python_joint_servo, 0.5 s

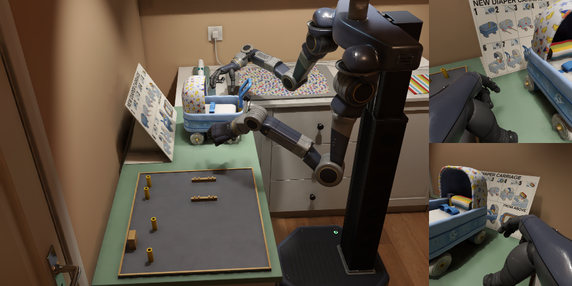R joints 68 42 -21 54 82 -96 -52, 465 -453 121, 17 64 -75, 90 20 38, 80, tips 15 -1 124, 24 94 125, 7 94 125, -10 40 66, -22 39 60. L joints 11 13 -33 104 19 -64 33, 488 -17 114, 3 -57 -82, -100 4 -7, 54, tips 15 1 124, 15 -94 126, 6 -44 74, -10 -40 66, -21 -39 59. Torso joints 618. Base. Camera 509 1392 973, 0 -85 -53, -100 2 -3
right.servo_j([1.195, 0.737, -0.363, 0.946, 1.440, -1.672, -0.903])
right.gripper.move(0.080)
right.move_thumb(0.015, -0.001, 0.124)
right.move_index(0.024, 0.094, 0.125)
right.move_middle(0.007, 0.094, 0.125)
right.move_ring(-0.010, 0.040, 0.066)
right.move_little(-0.022, 0.039, 0.060)
left.servo_j([0.196, 0.229, -0.576, 1.821, 0.338, -1.120, 0.569])
left.gripper.move(0.054)
left.move_thumb(0.015, 0.001, 0.124)
left.move_index(0.015, -0.094, 0.126)
left.move_middle(0.006, -0.044, 0.074)
left.move_ring(-0.010, -0.040, 0.066)
left.move_little(-0.021, -0.039, 0.059)
torso.move(0.618)
base.move(0.000, 0.000, 0.000)

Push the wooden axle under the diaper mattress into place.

right.servo_j([1.092, 0.700, -0.429, 1.010, 1.260, -1.490, -0.523])
right.move_index(0.024, 0.095, 0.125)
right.move_middle(0.007, 0.095, 0.125)
right.move_ring(-0.010, 0.040, 0.065)
right.move_little(-0.022, 0.040, 0.060)
left.servo_j([0.089, 0.397, -0.615, 1.416, 0.490, -0.832, 0.656])
left.gripper.move(0.055)
left.move_thumb(0.016, 0.001, 0.124)
